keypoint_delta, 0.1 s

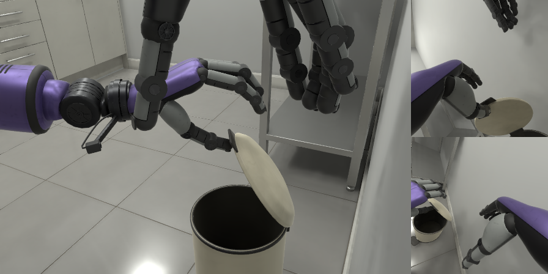R 21 152 366, 0 100 0, 96 0 29, 168, tips 26 -18 216, 37 182 218, 7 183 219, -22 184 213, -49 181 180. L 57 330 649, 79 61 5, -61 79 -4, 87, tips 26 -26 218, 37 -139 219, 7 -139 220, -22 -140 213, -48 -144 191. Camera 932, -2 48 87, 100 5 0

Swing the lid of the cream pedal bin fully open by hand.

R500500500 L540476500507495501498499501t500499499i500499500m500501500r500499500l500499500
